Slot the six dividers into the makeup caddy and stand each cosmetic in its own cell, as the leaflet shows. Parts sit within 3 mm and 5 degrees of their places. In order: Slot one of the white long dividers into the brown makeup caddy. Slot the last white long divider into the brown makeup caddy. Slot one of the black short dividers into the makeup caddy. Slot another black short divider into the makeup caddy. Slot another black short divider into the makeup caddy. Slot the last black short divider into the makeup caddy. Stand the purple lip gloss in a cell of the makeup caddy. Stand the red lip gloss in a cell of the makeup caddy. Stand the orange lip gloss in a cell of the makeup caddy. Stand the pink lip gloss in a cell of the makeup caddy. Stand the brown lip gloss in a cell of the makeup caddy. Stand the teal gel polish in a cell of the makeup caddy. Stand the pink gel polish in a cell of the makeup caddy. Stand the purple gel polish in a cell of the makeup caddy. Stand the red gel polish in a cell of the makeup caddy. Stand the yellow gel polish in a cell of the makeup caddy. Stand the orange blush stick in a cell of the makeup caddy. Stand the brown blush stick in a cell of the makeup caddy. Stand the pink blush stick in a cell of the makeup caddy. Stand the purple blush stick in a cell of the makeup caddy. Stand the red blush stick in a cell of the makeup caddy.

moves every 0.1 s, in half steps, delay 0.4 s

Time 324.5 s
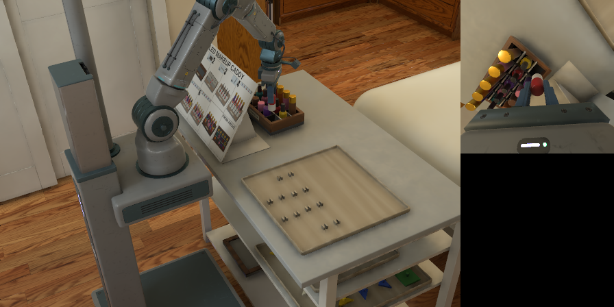C536 R524755681500600500471500404025e486639621

hold
R501504497
R503514497
R505530496
R505550496
R503562497
R500562496
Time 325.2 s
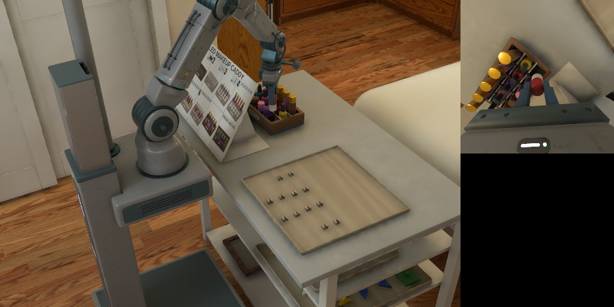C536 R524755681500600500471500404025e487640621

R500550496
R501534497
R501518497
hold
